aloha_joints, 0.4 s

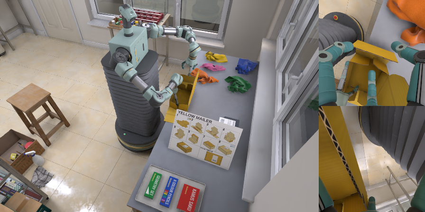R joints 61 18 -90 102 107 -99 -32, 338 0 777, -27 10 -96, -79 54 28, 142, tips 0 -109 127, 96 55 129, -95 55 129. L joints 75 42 -81 108 131 -129 -17, 429 227 911, -17 12 -98, 64 77 -2, 82, tips 0 50 147, 42 -24 147, -42 -24 147. Torso joints 384. Base. Camera 752 -1171 2036, -27 61 -75, 93 37 -3
[1.304, 0.730, -1.406, 1.893, 2.291, -2.254, -0.295, 0.58, 0.000, 0.050, 0.147, 0.042, -0.024, 0.147, -0.042, -0.024, 0.147, 1.060, 0.312, -1.577, 1.786, 1.875, -1.727, -0.557, 1.00, 0.000, -0.109, 0.127, 0.096, 0.055, 0.129, -0.095, 0.055, 0.129, 0.384, 0.000, 0.000, 0.000]

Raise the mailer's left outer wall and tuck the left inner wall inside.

[1.160, 0.854, -1.205, 1.833, 2.279, -2.055, -0.447, 0.55, 0.000, 0.047, 0.147, 0.041, -0.024, 0.146, -0.041, -0.023, 0.146, 1.015, 0.330, -1.548, 1.713, 1.944, -1.695, -0.646, 1.00, 0.000, -0.098, 0.135, 0.095, 0.054, 0.129, -0.098, 0.054, 0.127, 0.384, 0.000, 0.000, 0.000]
